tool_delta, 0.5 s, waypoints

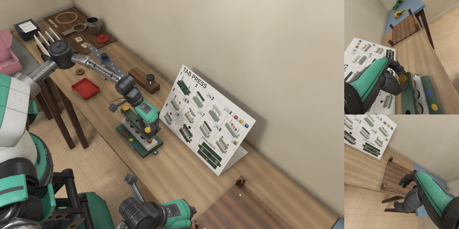R 12 806 278, 1 100 0, 91 -1 41, 50, tips 15 14 124, 24 79 126, 7 79 126, -10 40 66, -21 39 59. L -96 926 692, 0 100 0, -84 -1 54, 26, tips 15 -25 125, 24 -66 126, 6 -66 125, -10 -40 66, -21 -39 60. Base. Camera 1064, 0 77 64, 100 0 0

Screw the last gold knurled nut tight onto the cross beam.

R500500500500500500501t500500500i500500500m500500500r500500500l500500500 L500499501500500500481t502479494i499510497m499510497r500500497l501500497 B500500500
